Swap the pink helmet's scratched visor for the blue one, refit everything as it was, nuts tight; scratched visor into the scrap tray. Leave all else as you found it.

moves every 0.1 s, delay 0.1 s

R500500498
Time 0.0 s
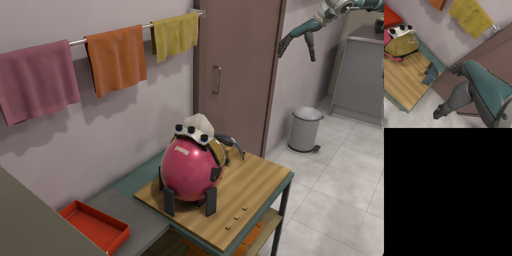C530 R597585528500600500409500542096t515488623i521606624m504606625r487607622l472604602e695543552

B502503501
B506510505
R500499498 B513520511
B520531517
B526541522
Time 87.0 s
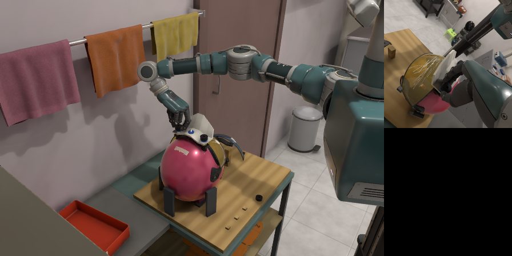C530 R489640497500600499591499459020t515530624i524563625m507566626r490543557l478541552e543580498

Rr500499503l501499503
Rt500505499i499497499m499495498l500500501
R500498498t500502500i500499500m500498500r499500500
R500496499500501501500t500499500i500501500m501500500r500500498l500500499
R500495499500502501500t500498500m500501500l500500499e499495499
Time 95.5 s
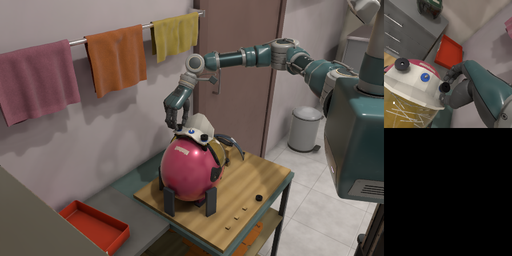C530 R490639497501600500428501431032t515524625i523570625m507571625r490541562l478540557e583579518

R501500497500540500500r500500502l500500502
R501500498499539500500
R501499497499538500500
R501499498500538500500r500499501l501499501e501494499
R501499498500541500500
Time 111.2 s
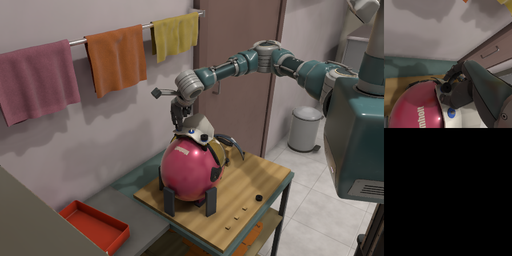C530 R489639496500600500476500597033t514523625i524570625m507571625r490540566l478539559e567580513

hold
R500501498t501506500i500496500m500495500
R501502499500499500500
R501502499500498500500t500505500i500496500m500498500
Rt500503500i500496500m500501500
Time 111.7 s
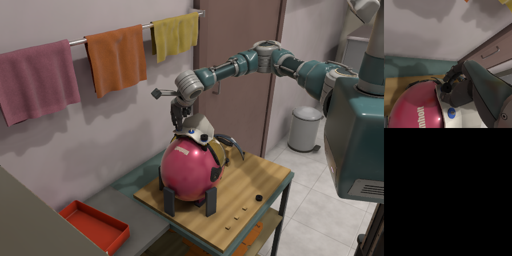C530 R489640497500600500475500597024t515528625i524567625m507568625r490540566l478539559e567580513

R501500498500498500500t500504499i500499500m500497499
R501499499500495500500t501510497i499497499m499493498r500500498l501500498
R501499499500478500500t501514495i499495498m499491497r500500497
R502499499500459500500r500500497l501501497
R503499500500448500500t501515496i500495499m500491497r500500497
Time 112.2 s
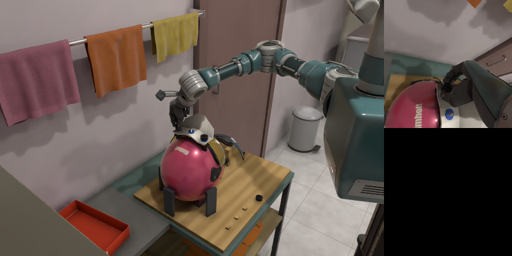C530 R489640496501600500455500589019t516531624i523563624m506567625r490540564l479539557e570580514

R502499500500447501500t500516495i499494499m500490497r500500497l500500498
R502499499500449501500r500500497l500500498
R501499499500451501500t498516495m500491497r500500497l500500498
R501499500500455501500r500501497l500501498
R501499500500459501500
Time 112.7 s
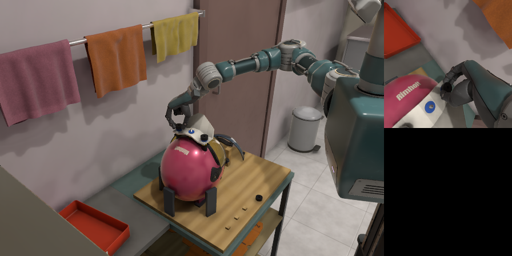C530 R490640496501600500402501520018t517531624i523563625m506566625r490540559l479540554e590581519

R501499500500461501500t498516495i500495498r500501498l500501498
R500499500500461501500
R500499500500461501500
R499499500500461500500t497516495r499501499l500501499
R499499500500456500500e474498497
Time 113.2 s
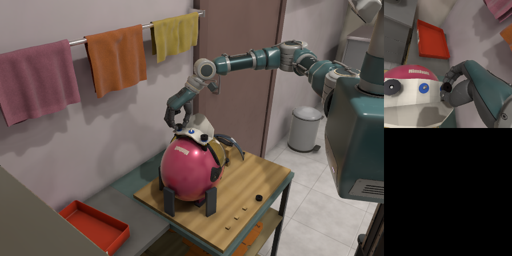C530 R490640497500600500412500453018t517531624i524563624m506566625r490541557l478541551e591581519

R499499500500451500500
R498498500500448500500
R498499499500446500500
R499499499500445500500
R500499498500445500500t496516495r500501500e446499477
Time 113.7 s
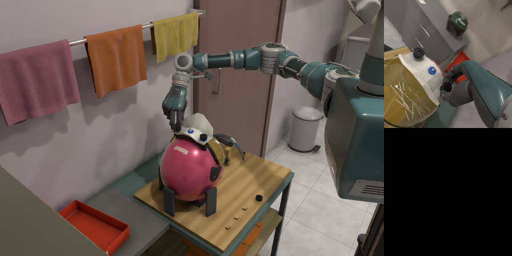C530 R490640498500600501480500402018t517531624i524563624m506566625r490542556l478542551e573583515

R500499498500446499500
R499499499501446499500e451495470
R499499499501446499500
R500499499501449500500t497514496m500488496
R500498498501467499500
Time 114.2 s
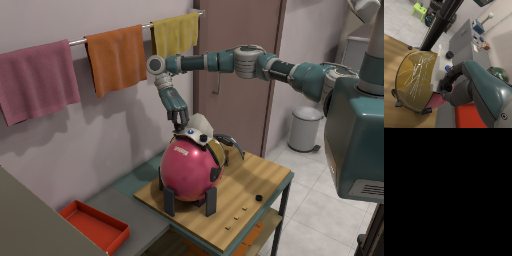C530 R489640497500600500568500426018t514532624i524563624m506568626r490543556l478542551e550581503

R501496499501486499500
R502495499t500514495
R502495499
R501496498
hold
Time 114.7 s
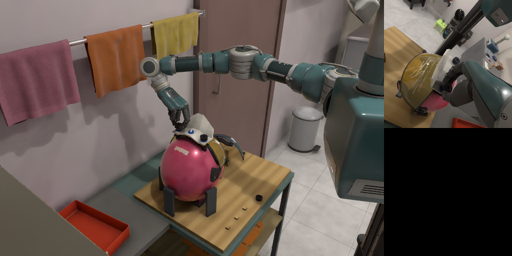C530 R489639498500600500581500442019t513532624i524563624m506568626r490543556l478542551e545581500

hold
Rt502515495i499496499m500488495
hold
hold
R502499498t500512496i499497499m499490496
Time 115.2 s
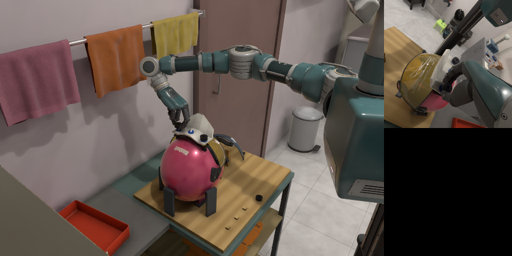C530 R489638498500600500581500442019t514532624i524563624m507567625r490543556l478542551e545581499

R503499499t500509498i499498500m499491497
hold
Rt500510497
R501499498
hold
